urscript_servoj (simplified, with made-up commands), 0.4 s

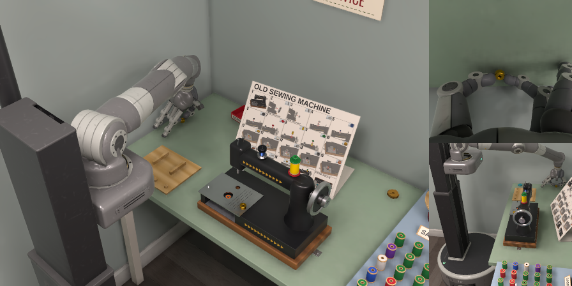R joints -17 94 39 33 -51 62 -158, 716 404 16, 1 21 -98, -100 8 0, 14, tips 0 -21 158, 30 117 163, 0 16 160, -30 114 166. Torso joints 863. Base. Camera -517 -943 1321, 57 54 -62, 67 -74 -2
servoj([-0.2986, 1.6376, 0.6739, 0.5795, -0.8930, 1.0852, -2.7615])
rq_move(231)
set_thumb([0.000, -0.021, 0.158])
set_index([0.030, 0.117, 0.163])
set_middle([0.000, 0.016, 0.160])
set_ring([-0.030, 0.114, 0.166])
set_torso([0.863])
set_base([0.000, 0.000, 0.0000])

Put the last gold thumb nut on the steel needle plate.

servoj([-0.2932, 1.6293, 0.6731, 0.5957, -0.8929, 1.0792, -2.7547])
rq_move(255)
set_thumb([0.000, -0.018, 0.156])
set_index([0.030, 0.107, 0.170])
set_middle([0.000, 0.013, 0.158])
set_ring([-0.030, 0.115, 0.166])
set_base([0.000, 0.000, -0.0001])
